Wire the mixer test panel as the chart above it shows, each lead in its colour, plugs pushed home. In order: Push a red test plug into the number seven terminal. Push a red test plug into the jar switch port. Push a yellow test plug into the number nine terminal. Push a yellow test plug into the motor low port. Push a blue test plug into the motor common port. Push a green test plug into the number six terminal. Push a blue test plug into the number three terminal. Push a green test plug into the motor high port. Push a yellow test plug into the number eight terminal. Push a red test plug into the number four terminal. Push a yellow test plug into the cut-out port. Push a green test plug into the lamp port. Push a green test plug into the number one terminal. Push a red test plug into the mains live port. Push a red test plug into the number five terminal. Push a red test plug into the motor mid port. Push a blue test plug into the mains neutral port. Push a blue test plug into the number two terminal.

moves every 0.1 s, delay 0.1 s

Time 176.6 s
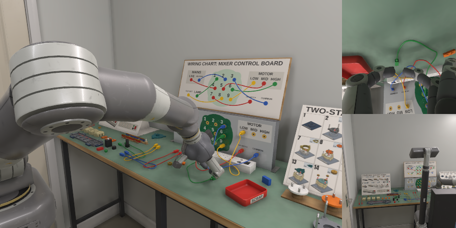C513 R533594434538583541446485583016t500479658i530619662m500519660r470625657e462503324

Re489470519
Re489472521
Re490474521
Re490477521
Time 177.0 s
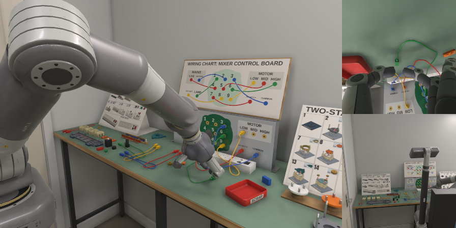C513 R534594434538583541446484583016t500479658i530619662m500519660r470625657e458491333

Re490479521
Re491482520
Re492484519
Re493486518
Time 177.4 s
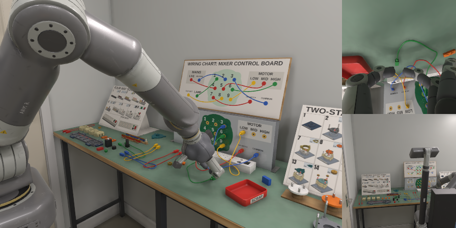C513 R534594434538583541446484583016t500479658i530619662m500519660r470625657e453482342

Re493488517
Re494490516
Re494491514
Re495492514
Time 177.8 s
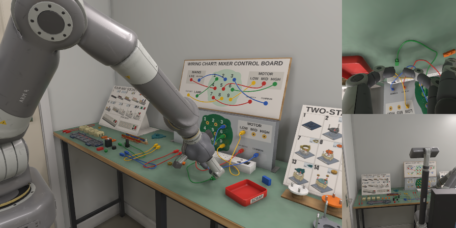C513 R534594434538583541446484583016t500479658i530619662m500519660r470625657e451478349

Re495493513
Re495494512
Re496494511
Re496495511
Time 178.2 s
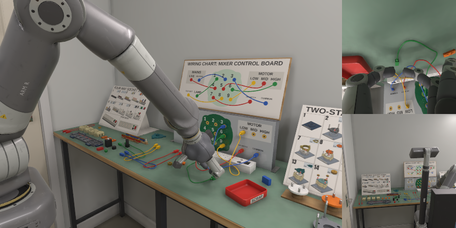C513 R533594434538583541446484583016t500479658i530619662m500519660r470625657e449475355

Re496495510
Re497496509
Re497496509
Re496496510
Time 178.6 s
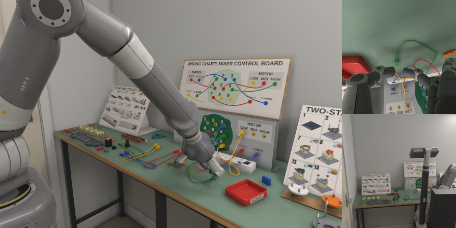C513 R534594434538583541446484583016t500479658i530619662m500519660r470625657e447473359

hold
Re497497509
Re496496511
Re496496510
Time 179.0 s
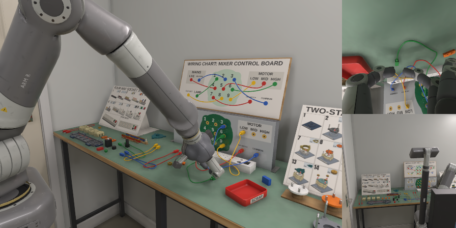C513 R534594434538583541446484583016t500479658i530619662m500519660r470625657e446471363

hold
hold
R500500499500501500500
hold
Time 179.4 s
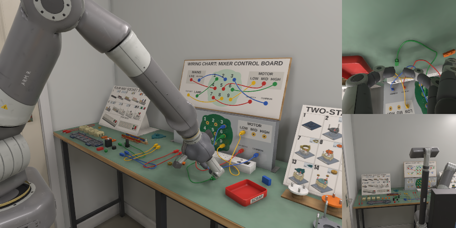C513 R534594434538583541446484583016t500479658i530619662m500519660r470625657e445471365

hold
Ri500505496r500502498
hold
Ri500505496
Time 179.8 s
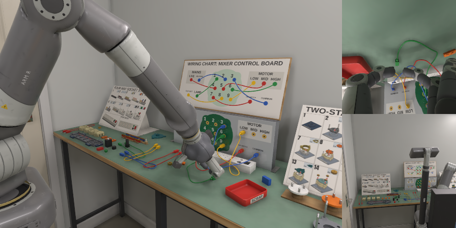C513 R534594434539583541446484583016t500479658i530621660m500519660r470626656e445471365

Ri500505496
Ri500504496
hold
Ri500503497
Ri500504496
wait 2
R502506502
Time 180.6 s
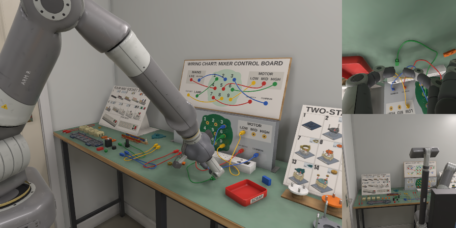C513 R533594434539583541446484583016t500479658i530625657m500519660r470627655e445471365

R503513503500501500500
R503517503500502500500
R504516503
R504511503
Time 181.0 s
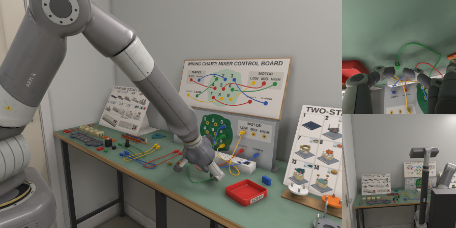C513 R535600435539583540448484584016t500479658i530625657m500519660r470627655e450474367

R505508502
R502504502
hold
hold
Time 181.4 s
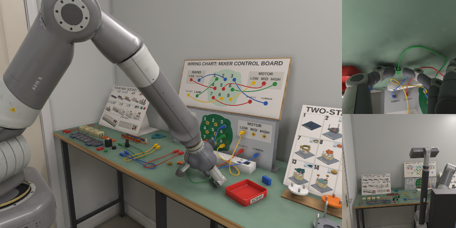C513 R536602436539583540448484584016t500479658i530625657m500519660r470627655e452475367

hold
Rt500504500i500499500m500496500r500498502
Rt500505500m500495500
Rm500495500
Rt500504500m500495500
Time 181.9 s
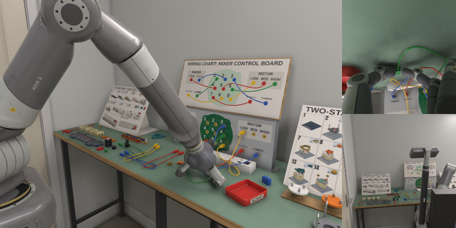C513 R536602436539583540448484584010t500482658i530620661m500515660r470625656e452475367

Rt500504500m500495500
Rm500495500
Rt500501498m500496497
Rt500506495i500502498m500487492r500496503
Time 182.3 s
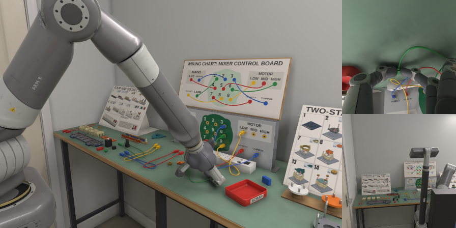C513 R536602436539583540448484584005t500484659i530619662m500512661r470625657e452475367

Rt500511492i500498501m500480486r500493506
Rt500513491i500495504m500479485r500493506
Rt500514491i500495504m500477485r500492506
Ri500496503r500492506
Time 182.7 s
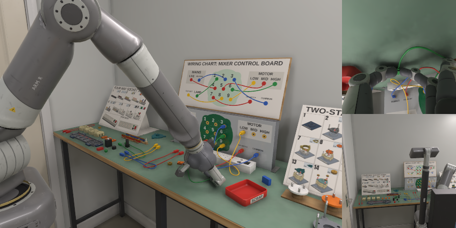C513 R536602436539583540448484584005t500484658i530614666m500512660r470618663e452475367

Rt500515491i500496503r500492506
Ri500495503r500492505
R501500500r500492505
R501496500
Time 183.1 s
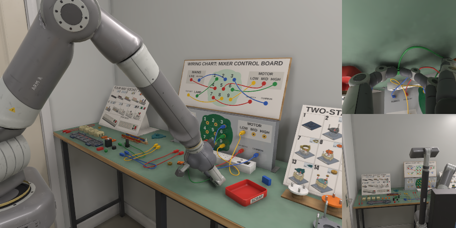C513 R536602436539583540448484584004t500484659i530612668m500511660r470606671e452475367

R501490499i500493505m500477485r500494503
R501482499i500492505r500495503
R502475500i500495503r500495502
R505469499500499500500i500499500r500496502e484489502
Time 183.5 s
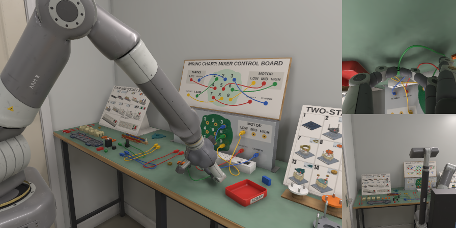C513 R537596435539583540448484584004t500484659i530604672m500511660r470601674e447472367

R510463499500497500500i500499500
R517460500500494500500i500497501r500496502
R523461500500492500500i500496502r500497501
R525465501500491501500i500495502
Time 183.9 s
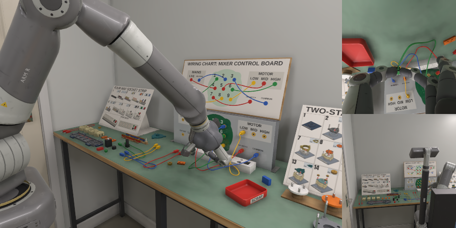C513 R542580435537583542442485580004t500484659i530601673m500511660r470597676e444470365

R523471502500491501500
R519478502501493500500i500496502r500499500
R515483501501495500500i500497501
R508491500
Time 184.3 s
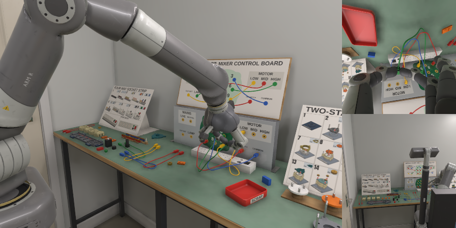C513 R552567436531583547433484572004t500484659i530596676m500511660r470594676e448473363

hold
R500500501500500499500
R500500500
hold
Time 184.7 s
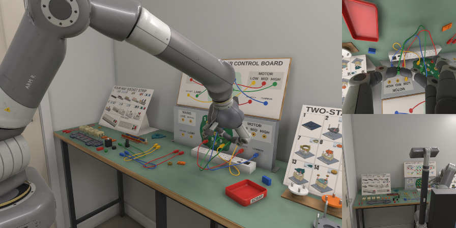C513 R553566436531583547432485572004t500484659i530595676m500511660r470594676e449473363

Ri500508496r500507497
Ri500513493r500513493
Ri500513493r500513493
Ri500513492r500513492
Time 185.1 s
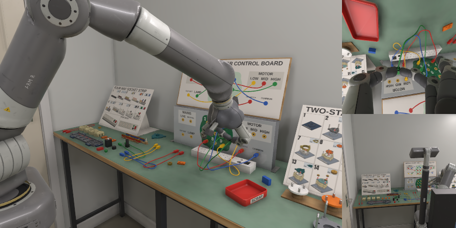C513 R553566436531583547432485572004t500484659i530607669m500511660r470606670e449473363

Ri500513491r500513492
Ri500512491r500512491
Ri500510493r500511492
Ri500506495r500509493
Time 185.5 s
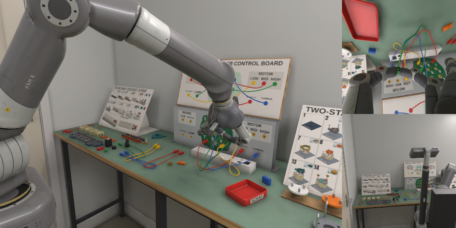C513 R553566436531583547432485572004t500484659i530622659m500511660r470621660e449473363

hold
hold
R508500502499498500500
R518499503498496499500
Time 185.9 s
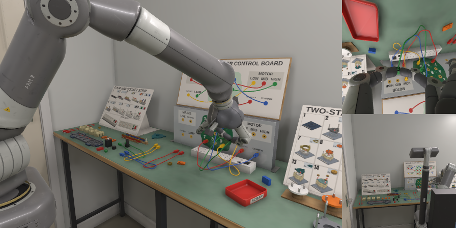C513 R554566436530583547431485571004t500484659i530623658m500511660r470625657e450474363

R528500504498495498500
R534500506498494498500
R538501509497494497500
R539503512497494497500
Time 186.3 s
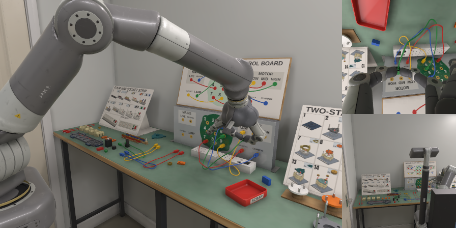C513 R568567439528584546425490565004t500484659i530623658m500511660r470625657e462484367

R533506516
R526509520
R518507519500500499500
R513503515
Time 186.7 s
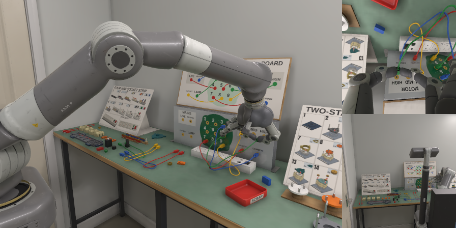C513 R580570447527584546422491562004t500484659i530623658m500511660r470625657e473496374

R507500507
hold
hold
R500499500500500499500
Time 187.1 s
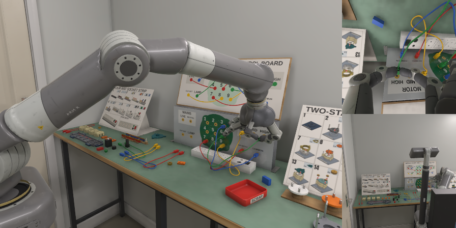C513 R582570449528584546422492563004t500484659i530623658m500511660r470625657e474498376

hold
hold
R501500501499501500500
R502500502
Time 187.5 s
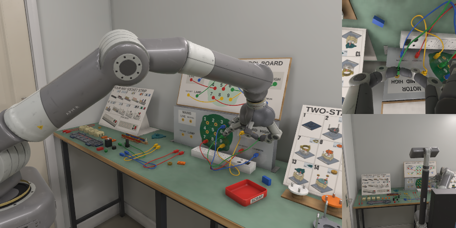C513 R582570449529584545423493563004t500484659i530623658m500511660r470625657e474497377

R503500504499501501500
R503499504
R503499504
R504500504
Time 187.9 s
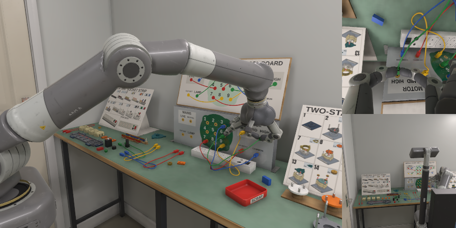C513 R584570451528585544423492564004t500484659i530623658m500511660r470625657e475499379

R504500504
R504501504
R502500503
hold
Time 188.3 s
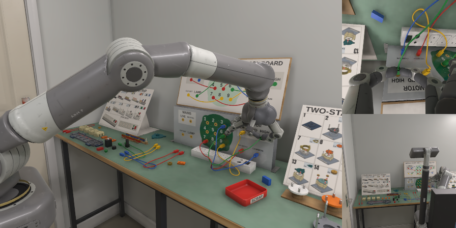C513 R585570452528585544423492564004t500484659i530623658m500511660r470625657e476501381

hold
hold
R502500502
R505501505
R507502507
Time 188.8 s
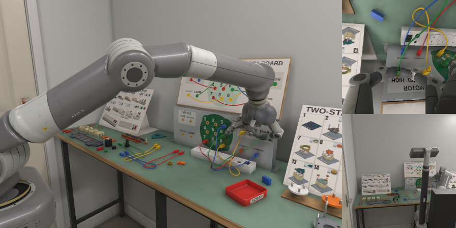C513 R586570453529585544423492564004t500484659i530623658m500511660r470625657e477502382

R507502509
R506502508
hold
hold
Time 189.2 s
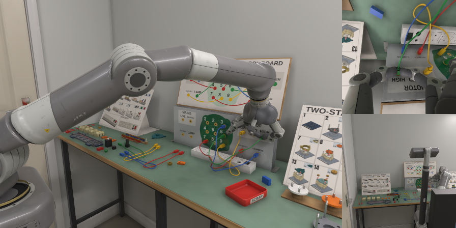C513 R587570454528585544424492564004t500484658i530623658m500512660r470625657e478504383

R502500502t500508496i500501500m500487494r500501499
R499499500t500501500i500499500m500499500r500499500
R499499499t500498500i500499500m500501500r500499500
R498497498t500497500m500503500r500501499
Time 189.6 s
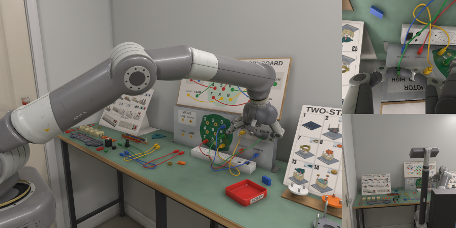C513 R586570454529585544423493564004t500484659i530622658m500512661r470623658e477503382

R494491495t500495500m500505500
R488483491i500501500m500506500
R478480486t500497499r500503497
R468481483t500499499i500502500
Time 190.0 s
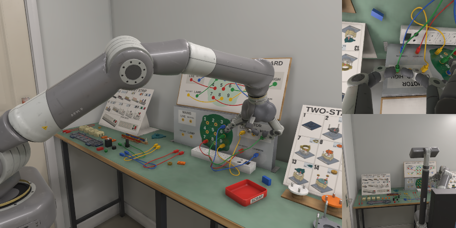C513 R581564450529585544423493564015t500479658i530623657m500517661r470623659e472495378

R458486491
R452491502r500504497
R451496510
R452498512r500502498
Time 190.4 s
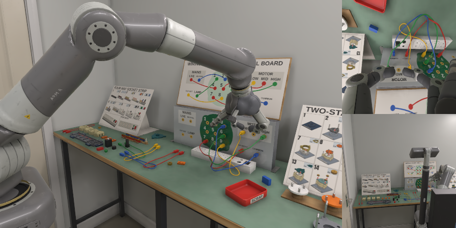C513 R564559449529585545423493564016t500479658i530625657m500518661r470623658e456478372

R452499514r500501499
R452499516
R453499516
R453500516
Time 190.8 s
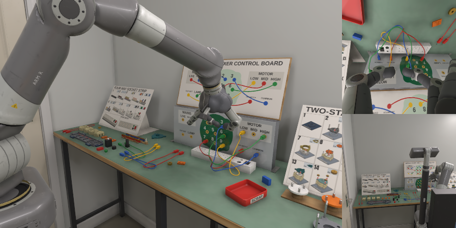C513 R542559455529585544424493564016t500479658i530625657m500518661r470625657e442468373

R454500517
R454500519500499501500
R454500520500498501500
R455500522
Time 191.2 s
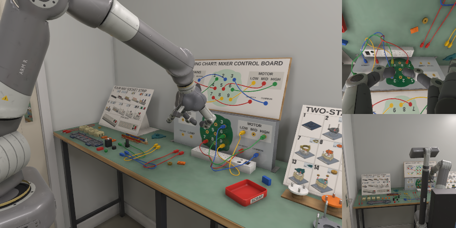C513 R519559464529585545423493563016t500479658i530624657m500518661r470625657e428462375

R458500526501497501500
R462500531501496501500
R468500536501495502500
R472499540502493502500
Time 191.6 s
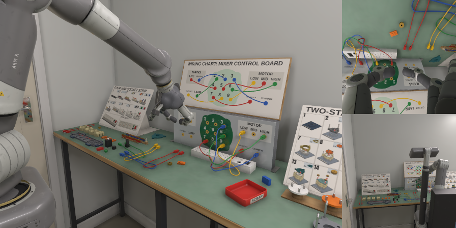C513 R501559477525584547420491559016t500479658i530625657m500518661r470625657e422461379

R474500541502493502500
R474500541502493502500
R473500542502493501500
R474502540502493501500
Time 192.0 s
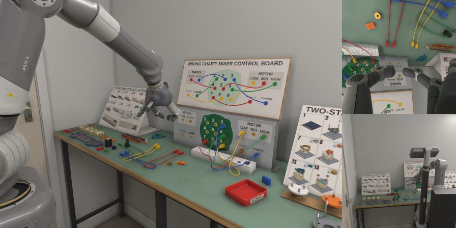C513 R491559494518584551415487551016t500479658i530624657m500518661r470625657e427463384

R478515533502494501500
R484531525502496502500
R490542516502497501500
R494547509
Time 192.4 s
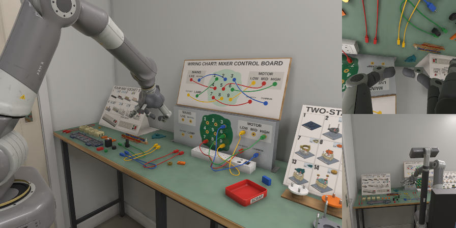C513 R482571508512583554411485544016t500479658i530624657m500518661r470625657e435467391

R497547504
R499545501
R500538499500500500500
R500528499
